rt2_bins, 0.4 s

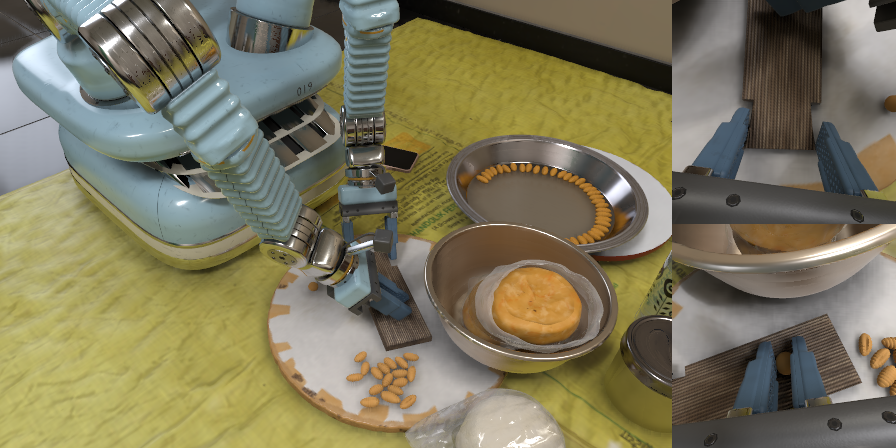R 542 -29 51, 48 53 -70, 74 -67 0, 18. L 427 35 41, 41 -31 -86, -61 -79 -1, 64. Camera 867 -502 708, -53 54 -65, 72 70 0

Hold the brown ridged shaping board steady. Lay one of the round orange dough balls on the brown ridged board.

0 128 128 128 128 128 128 178 128 128 128 128 128 128 99
